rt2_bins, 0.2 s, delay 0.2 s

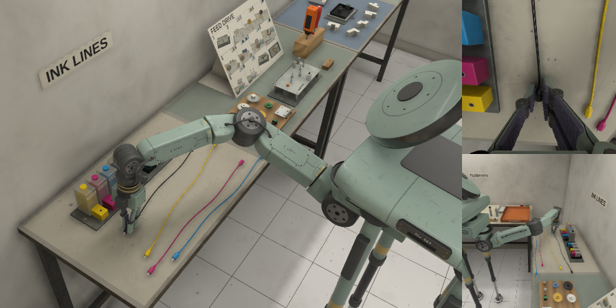R 688 437 21, -5 14 -99, -96 -29 0, 11. Base. Camera -79 922 1192, 45 -56 -70, -74 -67 6

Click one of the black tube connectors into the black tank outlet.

0 129 128 128 128 128 128 209 128 128 128
